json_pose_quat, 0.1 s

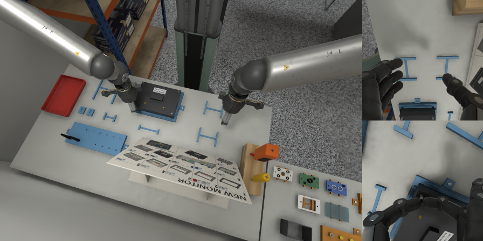R 359 -180 61, -1 -2 -100, -87 -50 2, 3, tips 0 -12 129, 23 90 139, 0 8 131, -23 89 139. L 330 225 130, -1 0 -100, 99 -11 -1, 69, tips 0 44 145, 23 -43 147, 0 -43 147, -23 -43 147. Base. Camera 642 134 789, -33 -11 -94, -27 96 -2
{"right": {"position": [0.359, -0.180, 0.061], "rotation": [0.011, 0.865, -0.501, 0.003], "gripper": 0.003, "thumb": [0.000, -0.012, 0.129], "index": [0.023, 0.090, 0.139], "middle": [0.000, 0.008, 0.131], "ring": [-0.023, 0.089, 0.139]}, "left": {"position": [0.330, 0.225, 0.130], "rotation": [0.004, -0.744, -0.668, 0.002], "gripper": 0.069, "thumb": [0.000, 0.044, 0.145], "index": [0.023, -0.043, 0.147], "middle": [0.000, -0.043, 0.147], "ring": [-0.023, -0.043, 0.147]}, "base": [0.000, 0.000, 0.000]}

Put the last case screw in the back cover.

{"right": {"position": [0.359, -0.180, 0.059], "gripper": 0.000, "thumb": [0.000, -0.009, 0.127], "index": [0.023, 0.095, 0.135], "middle": [0.000, 0.004, 0.129], "ring": [-0.023, 0.090, 0.139]}}
